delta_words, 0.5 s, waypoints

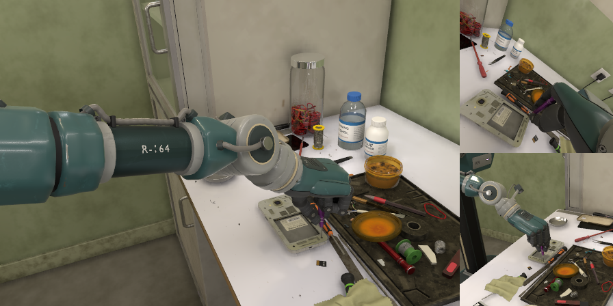R 110 391 483, 13 98 12, 91 -17 38, 0, tips 15 39 124, 17 57 125, 7 45 63, -10 43 56, -22 42 51. Camera 447, -4 49 87, 100 8 0

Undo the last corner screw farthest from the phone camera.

R down 4 near 2 ccw 20t500514495i501486495m500499500r500500500l500500500
